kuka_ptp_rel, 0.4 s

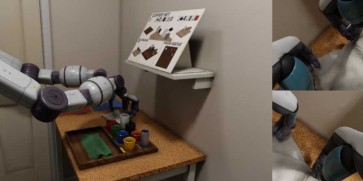R joints 63 20 -46 66 25 -63 34, 912 -146 58, 0 0 -100, 100 -3 0, 0, tips 20 49 153, 26 63 154, 6 60 153. L joints 66 10 -46 57 36 -57 7, 913 -1 54, 0 0 -100, -91 41 0, 60, tips 21 -18 153, 30 -98 155, 6 -98 154. Torso joints 537. Base. Camera 190 -1264 570, 55 80 -26, 83 -56 4

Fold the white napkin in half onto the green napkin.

R: PTP_REL {A1 -0.06, A2 -0.03, A3 -0.02, A4 -0.12, A5 0.02, A6 0.09, A7 -0.03}
L: PTP_REL {A1 -0.25, A2 -0.40, A3 -1.30, A4 -2.41, A5 0.59, A6 2.58, A7 -0.29}
L: GRIP(59.9)
